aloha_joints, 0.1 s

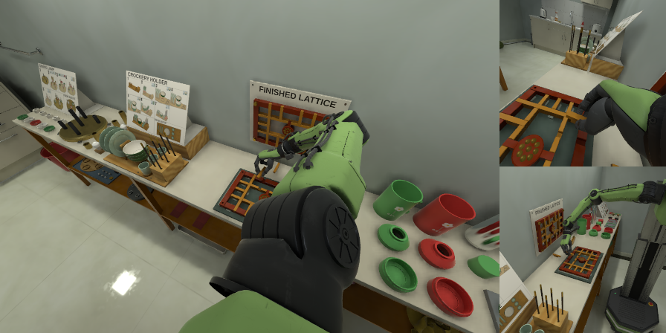R joints -50 77 59 44 92, 269 -596 101, 9 34 -94, 99 -8 7, 7, tips 15 36 124, 23 58 125, 6 58 125, -10 37 62. Torso joints 782. Base. Head -65 48. Camera 83 -72 755, 28 -61 -74, -91 -42 0
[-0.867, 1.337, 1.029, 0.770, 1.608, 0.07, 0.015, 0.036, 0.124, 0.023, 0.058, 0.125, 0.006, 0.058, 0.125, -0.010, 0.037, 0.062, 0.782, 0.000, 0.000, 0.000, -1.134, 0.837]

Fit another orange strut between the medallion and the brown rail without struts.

[-0.915, 1.375, 1.032, 0.843, 1.569, 0.00, 0.017, 0.057, 0.116, 0.022, 0.048, 0.121, 0.005, 0.047, 0.121, -0.010, 0.037, 0.062, 0.783, 0.000, 0.000, -0.001, -1.131, 0.838]
